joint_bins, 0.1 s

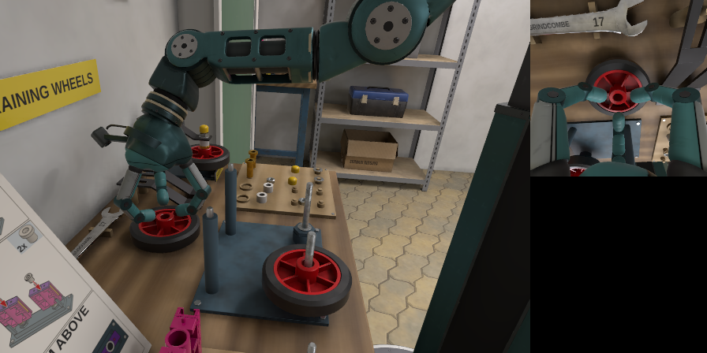R joints 38 32 53 37 -67 111, 514 -264 31, 0 0 -100, -93 -36 0, 37, tips 0 -27 137, 23 13 136, -23 13 136. Torso joints 815. Base. Camera 615 218 329, -46 -78 -43, -87 49 4

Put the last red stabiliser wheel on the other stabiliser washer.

128 129 122 130 132 124 65 128 128 128 128 128 128 128 128 128 128 128 128 128
